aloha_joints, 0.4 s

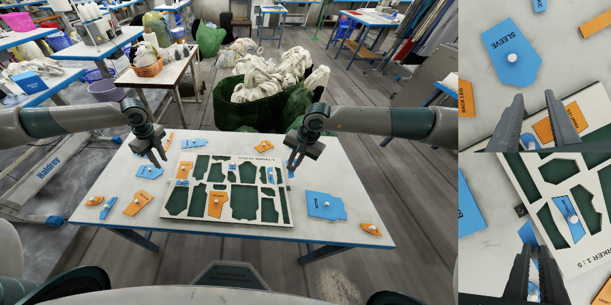R joints 90 46 -104 113 -96 77 -74, 549 -233 75, 0 0 -100, 61 79 0, 12. L joints 87 58 -100 114 83 -79 125, 539 332 73, 1 0 -100, 94 -35 1, 32. Torso joints 704. Base. Head 4 49. Camera 134 6 626, 66 4 -75, 7 -100 0
[1.522, 1.019, -1.748, 1.982, 1.453, -1.372, 2.186, 0.25, 1.575, 0.802, -1.814, 1.980, -1.672, 1.347, -1.299, 0.10, 0.704, 0.000, 0.000, 0.000, 0.067, 0.850]

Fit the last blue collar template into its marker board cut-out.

[1.500, 1.134, -1.750, 1.930, 1.450, -1.348, 2.022, 0.25, 1.543, 0.721, -1.837, 1.970, -1.706, 1.310, -1.269, 0.00, 0.703, 0.000, 0.000, 0.000, 0.065, 0.850]
